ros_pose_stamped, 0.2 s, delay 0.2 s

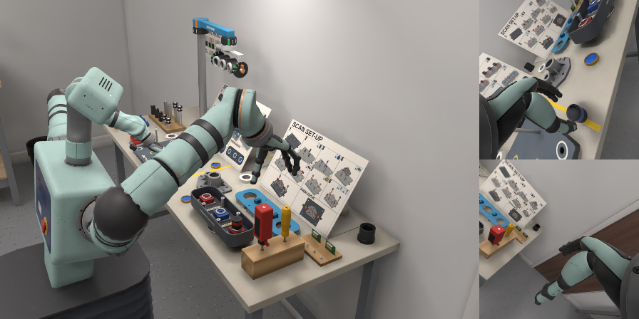R 391 -402 1264, 0 1 -100, 100 0 0, 81, tips 13 -10 103, 18 89 104, 3 90 105. L 435 437 873, 0 0 -100, -87 49 0, 52, tips 12 -7 104, 18 -71 105, 3 -72 105. Base. Camera -110 -1119 1746, 45 77 -46, 87 -50 1
right_pose: {position: {x: 0.3907, y: -0.4024, z: 1.2639}, orientation: {x: -0.707, y: -0.707, z: -0.003, w: 0.002}}
right_gripper: {position: 0.0806}
right_thumb: {thumb_x: 0.0127, thumb_y: -0.0104, thumb_z: 0.1033}
right_index: {index_x: 0.0178, index_y: 0.0890, index_z: 0.1043}
right_middle: {middle_x: 0.0034, middle_y: 0.0896, middle_z: 0.1053}
left_pose: {position: {x: 0.4354, y: 0.4365, z: 0.8729}, orientation: {x: -0.503, y: 0.864, z: -0.001, w: 0.001}}
left_gripper: {position: 0.0518}
left_thumb: {thumb_x: 0.0124, thumb_y: -0.0071, thumb_z: 0.1043}
left_index: {index_x: 0.0178, index_y: -0.0713, index_z: 0.1049}
left_middle: {middle_x: 0.0035, middle_y: -0.0716, middle_z: 0.1050}
base: {forward: 0.0000, left: 0.0000, turn_left: 0.000}

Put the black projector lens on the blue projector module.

right_pose: {position: {x: 0.3906, y: -0.4028, z: 1.2638}, orientation: {x: -0.707, y: -0.707, z: -0.004, w: 0.002}}
right_thumb: {thumb_x: 0.0126, thumb_y: -0.0103, thumb_z: 0.1033}
left_pose: {position: {x: 0.4367, y: 0.4356, z: 0.8595}, orientation: {x: -0.502, y: 0.865, z: 0.000, w: -0.001}}
left_thumb: {thumb_x: 0.0125, thumb_y: -0.0070, thumb_z: 0.1043}
left_index: {index_x: 0.0178, index_y: -0.0715, index_z: 0.1049}
left_middle: {middle_x: 0.0035, middle_y: -0.0718, middle_z: 0.1050}
base: {forward: 0.0001, left: 0.0000, turn_left: 0.000}
